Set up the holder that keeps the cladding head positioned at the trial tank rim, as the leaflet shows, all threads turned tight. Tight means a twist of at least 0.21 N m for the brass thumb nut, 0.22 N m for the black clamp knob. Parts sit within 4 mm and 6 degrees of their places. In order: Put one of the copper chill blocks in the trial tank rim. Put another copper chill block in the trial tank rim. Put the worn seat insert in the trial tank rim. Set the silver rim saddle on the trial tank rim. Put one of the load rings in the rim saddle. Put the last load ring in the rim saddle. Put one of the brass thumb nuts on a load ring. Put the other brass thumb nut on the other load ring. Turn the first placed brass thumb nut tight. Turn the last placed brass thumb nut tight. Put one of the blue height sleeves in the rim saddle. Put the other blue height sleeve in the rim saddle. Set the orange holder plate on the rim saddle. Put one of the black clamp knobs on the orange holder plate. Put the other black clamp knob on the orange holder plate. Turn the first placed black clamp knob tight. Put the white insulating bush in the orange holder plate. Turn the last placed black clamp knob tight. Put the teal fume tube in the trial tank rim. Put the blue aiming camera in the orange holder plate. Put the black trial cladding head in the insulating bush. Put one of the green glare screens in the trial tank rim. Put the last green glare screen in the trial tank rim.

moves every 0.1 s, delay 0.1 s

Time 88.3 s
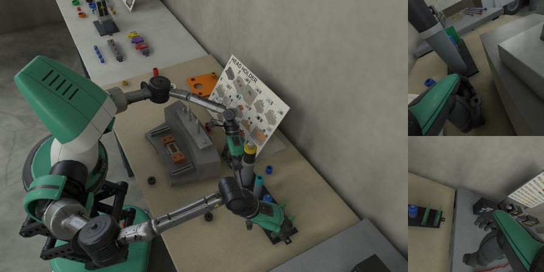C548 R543716364500600500600500499070t515504625i521589626m504589625r487590622l472592608e440693343 L527793476477597488456501590012t517473606i518436608m506456574r490460566l478461559e454737536

Lt500495498i501505497m500500497r500500497l501500497
L499498500t500494498i501506497
L499496500i501506497m500500497r500500497
L500493500t500494498i501508497m500500497r500500497l501500498
L500489500m500500497r500500497l500500498
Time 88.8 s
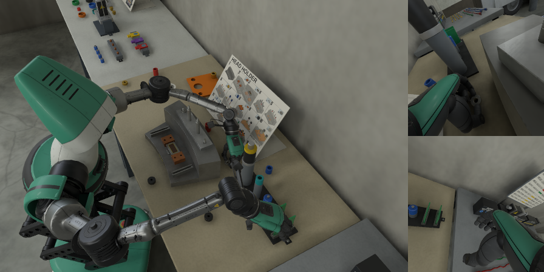C548 R543716364500600500600500499070t515504625i521589626m504589625r487590622l472592608e440693343 L527793476477597488456501590010t517472606i518437608m506456570r490460563l479461557e453737537

L500484500t500494497m500500497r500500497l500500498
L499479500m500500497r500500497l500500498e501488502
L499472500
L498464500m500500497r500499498l500499498
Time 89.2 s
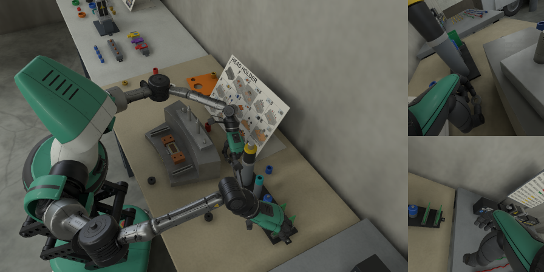C548 R543716364500600500600500499070t515504625i521589626m504589625r487590622l472592608e440693343 L527786476477597488456501590010t517471607i518437608m506456566r490460559l479460554e453733538

L497456500500502501500
L494449499500506501500
L489444499500509500500m500499498r499499499l500499499e502478499
L481443499500511500500e499477502
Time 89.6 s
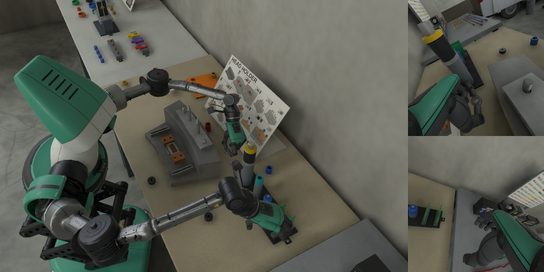C548 R543716364500600500600500499070t515504625i521589626m504589625r487590622l472592608e440693343 L525768476476596489461500592010t517471607i518437608m506456564r490459558l479459552e454726538

L471453499500511500500
L463470499500510501500r500499499l500499499
L461486500500508501500
L465494500500506501500
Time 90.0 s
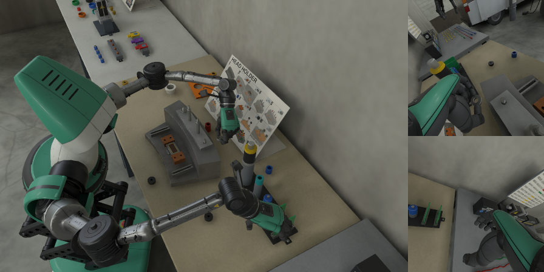C548 R543716364500600500600500499070t515504625i521589626m504589625r487590622l472592608e440693343 L513751476475597493474500597010t517471607i518437608m506455563r490458556l478458551e449722544

L472498500500505501500
L480499499500504501500
L488500499
hold
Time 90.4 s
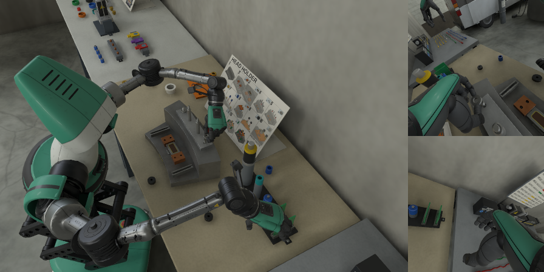C548 R543716364500600500600500499070t515504625i521589626m504589625r487590622l472592608e440693343 L503751476475597495480500598010t517471607i518437608m506455563r490458556l478458551e445722548

hold
hold
L499501500500501500500
L499503500e500497500
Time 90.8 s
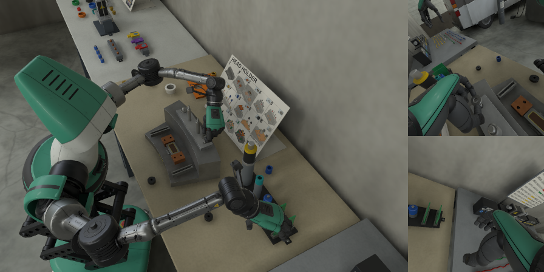C548 R543716364500600500600500499070t515504625i521589626m504589625r487590622l472592608e440693343 L502751476474596495481500598010t517471607i518437608m506455563r490458556l478458551e445723548

L499504500
L500504501
L500504501
L500504500
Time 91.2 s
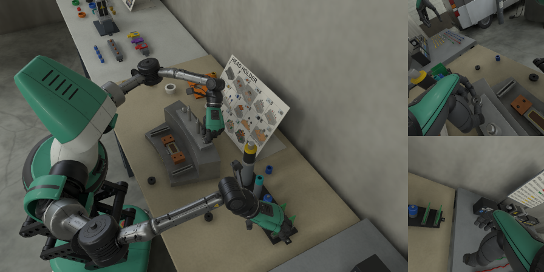C548 R543716364500600500600500499070t515504625i521589626m504589625r487590622l472592608e440693343 L502753476474596495481500598010t517471607i518437608m506455563r490458556l478458551e445722548

L500504500
L499504500
L499504500
L500504500
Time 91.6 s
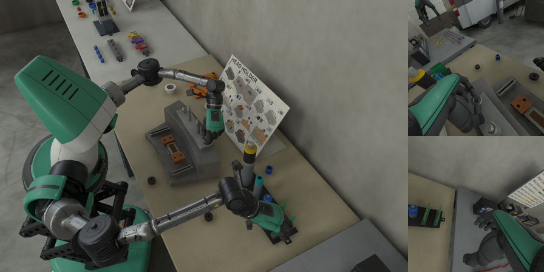C548 R543716364500600500600500499070t515504625i521589626m504589625r487590622l472592608e440693343 L502754476474596495481500598010t517471607i518437608m506455563r490458556l478458551e444723549

L500503500
hold
L499500500
hold
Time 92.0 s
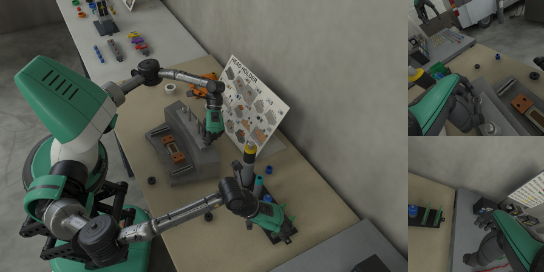C548 R543716364500600500600500499070t515504625i521589626m504589625r487590622l472592608e440693343 L502755476474596495481500598010t517471607i518437608m506455563r490458556l478458551e444723549

hold
L500503500t499494496r500499499
L500507500
L500510500
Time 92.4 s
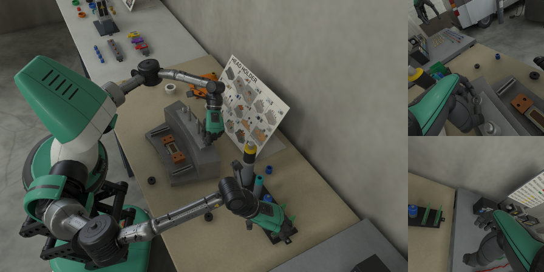C548 R543716364500600500600500499070t515504625i521589626m504589625r487590622l472592608e440693343 L502757476474596495481500598010t517471607i518436608m506455563r490457556l478458551e444724549

L500509500t499496498i501507497
L500506500t500499499i500502499
L499504500t500501500i500499500
L499500500t501502500
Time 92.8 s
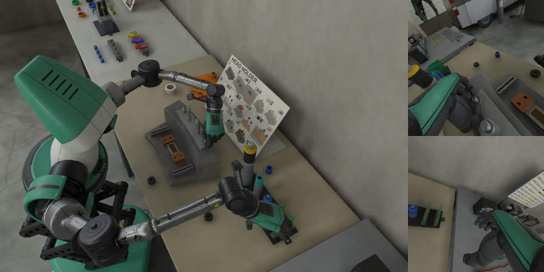C548 R543716364500600500600500499070t515504625i521589626m504589625r487590622l472592608e440693343 L502760476474596495481500598011t516471606i517436609m506455563r490457555l478458551e444725549

L499498500t500503501i500498500
L500497500t500503501i500498500
Lt499506500i499494499m500500502r500501502l500501501
Lt500505500i499493499m500501506r500501504l501503503
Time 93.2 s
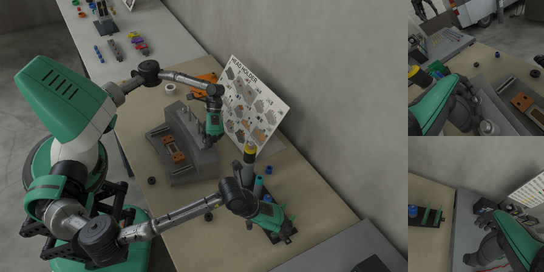C548 R543716364500600500600500499070t515504625i521589626m504589625r487590622l472592608e440693343 L502759476474596495481500598016t516475607i517432608m506455563r490458556l478458551e444725549

Lt500503499m500502507l501503504
Li500498500m500501507r500501506l501501505
L500498500m500500506l500500503
L500496500r500500504l500500502
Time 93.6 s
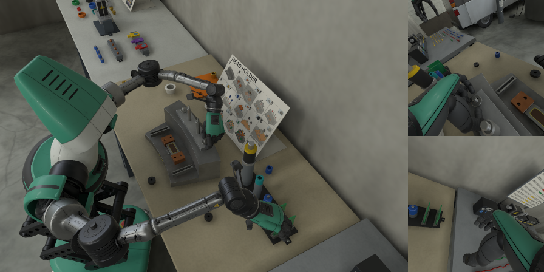C548 R543716364500600500600500499070t515504625i521589626m504589625r487590622l472592608e440693343 L502759476474596495481500598021t517478606i517427608m506457572r490459562l479460556e444725549

L500493500r500500502l500500502
L499490500r500500502
L499487500l500500502
L499483500r500501501
